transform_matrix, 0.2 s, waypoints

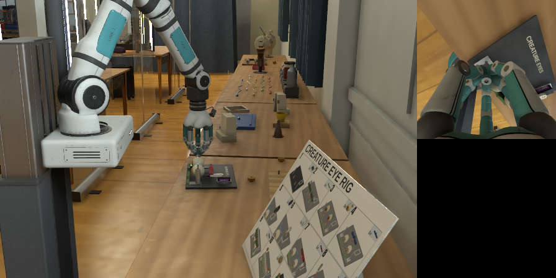R 381 283 71, 0 1 -100, 3 -100 -1, 10, tips 0 -13 145, 13 -5 146, 8 10 145, -8 10 145, -12 -4 145. Base. Camera 401 -1312 551, 1 96 -26, 100 -1 0
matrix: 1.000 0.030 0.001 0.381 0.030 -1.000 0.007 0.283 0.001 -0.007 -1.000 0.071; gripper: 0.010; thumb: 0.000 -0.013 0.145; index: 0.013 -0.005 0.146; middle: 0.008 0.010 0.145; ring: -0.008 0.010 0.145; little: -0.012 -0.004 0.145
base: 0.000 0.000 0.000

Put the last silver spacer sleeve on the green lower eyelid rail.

matrix: 1.000 0.030 0.003 0.381 0.030 -1.000 0.008 0.283 0.003 -0.008 -1.000 0.052; gripper: 0.000; thumb: 0.000 -0.004 0.140; index: -0.004 0.003 0.134; middle: -0.001 -0.002 0.136; ring: 0.004 -0.003 0.134; little: -0.001 -0.002 0.139
